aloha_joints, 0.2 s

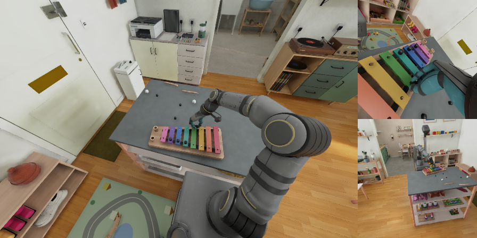R joints 19 28 42 102 11 56 -89, 423 168 95, -1 -16 -99, -24 96 -16, 7, tips 13 30 105, 18 49 105, 3 52 105. Torso joints 515. Base. Head 15 52. Camera 30 161 663, 58 17 -79, 26 -97 -1
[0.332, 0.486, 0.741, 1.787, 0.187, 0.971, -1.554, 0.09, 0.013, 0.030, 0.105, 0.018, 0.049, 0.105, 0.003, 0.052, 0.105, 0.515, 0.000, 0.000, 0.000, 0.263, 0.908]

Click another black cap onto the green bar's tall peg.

[0.548, 0.425, 0.909, 1.967, 0.349, 1.057, -1.922, 0.00, 0.014, 0.039, 0.102, 0.018, 0.045, 0.103, 0.004, 0.047, 0.104, 0.515, 0.000, 0.000, 0.000, 0.261, 0.908]
